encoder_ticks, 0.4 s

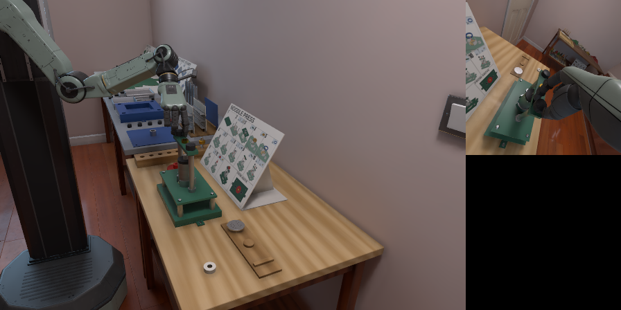R joints -71 27 88 -37 -103 66, 381 517 1012, 0 0 -100, 99 -12 0, 0, tips 4 43 149, 38 69 150, 8 53 85, -14 50 75. Torso joints 765. Base. Camera 1431 277 1397, -84 36 -40, 38 93 3
1239,2350,3052,1623,879,2794,0,4,43,149,38,69,150,8,53,85,-14,50,75,765,0,0,2048

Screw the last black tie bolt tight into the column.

1238,2350,3052,1623,878,2795,0,17,49,147,30,59,146,8,53,84,-14,50,75,765,0,0,2048
